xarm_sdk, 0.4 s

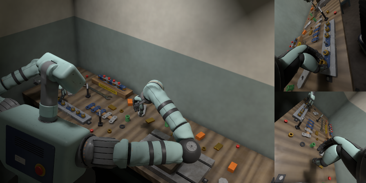R 472 -185 126, 0 0 -100, 58 81 0, 26, tips 13 20 104, 17 59 105, 4 58 105. L 453 295 49, -5 10 -99, -48 87 11, 13, tips 13 -27 105, 19 -53 106, 3 -52 105. Base. Camera -497 -643 942, 75 37 -55, 46 -89 4
right.set_servo_cartesian([472.2, -184.9, 126.1, 179.9, 0.1, 144.5])
right.set_gripper_position(273)
right.move_thumb(12.5, 19.9, 104.4)
right.move_index(17.3, 58.8, 105.2)
right.move_middle(3.7, 58.1, 104.9)
left.set_servo_cartesian([452.8, 295.4, 48.9, 173.7, 0.0, -151.3])
left.set_gripper_position(139)
left.move_thumb(13.2, -26.6, 104.6)
left.move_index(18.7, -52.8, 105.6)
left.move_middle(3.0, -51.9, 105.5)
base.move(0.0, 0.0, 0.0)

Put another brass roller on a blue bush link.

right.set_servo_cartesian([471.7, -184.5, 126.3, 179.9, 0.1, 144.5])
right.set_gripper_position(272)
right.move_thumb(12.4, 20.1, 104.4)
left.set_servo_cartesian([451.9, 297.3, 39.1, 179.7, -0.2, -151.3])
left.set_gripper_position(1)
left.move_thumb(14.3, -35.1, 102.4)
left.move_index(17.8, -45.2, 103.1)
left.move_middle(3.2, -49.9, 104.8)
base.move(-0.1, 0.0, 0.0)
